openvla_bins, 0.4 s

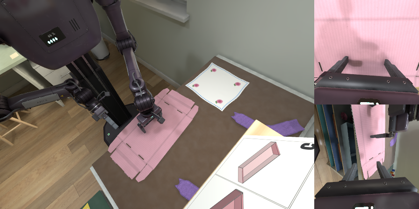R -217 110 754, 65 73 21, 36 -6 -93, 60. L -26 100 785, 14 53 84, -72 64 -28, 110. Base. Camera 736, -14 -52 -84

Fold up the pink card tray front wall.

122 132 146 110 143 118 139 123 123 132 128 128 128 255 128 128 128
